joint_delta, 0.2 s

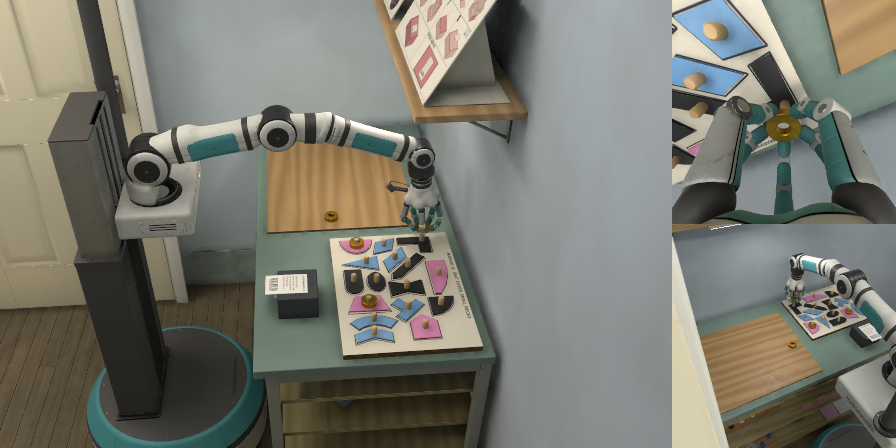R joints 0 71 39 -1 65 -6, 824 2 81, 8 -1 -100, 99 11 8, 37, tips 0 -26 146, 24 -8 146, 15 21 146, -16 22 146, -26 -8 146. Torso joints 673. Base. Camera 425 -1649 1353, 7 80 -60, 100 -9 -1

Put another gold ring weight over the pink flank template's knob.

R502502496502502497485t500513494i482505491m488483490r511487492l517506492 B503482497
